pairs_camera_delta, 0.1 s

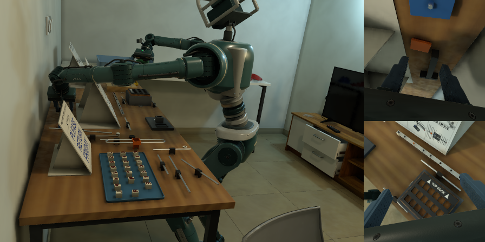R -259 -317 1915, -32 88 -34, -93 -21 31, 110. L -533 -59 1462, -18 60 78, -98 -5 -18, 51. Base. Camera 509, 11 -95 -30

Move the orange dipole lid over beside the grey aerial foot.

R: position x=+0 y=+0 z=+0 | L: position x=+7 y=-9 z=+12 rotation rx=+0.0 ry=+0.8 rz=+0.7 | base forward=+0 left=+0 turn_left=+0.0
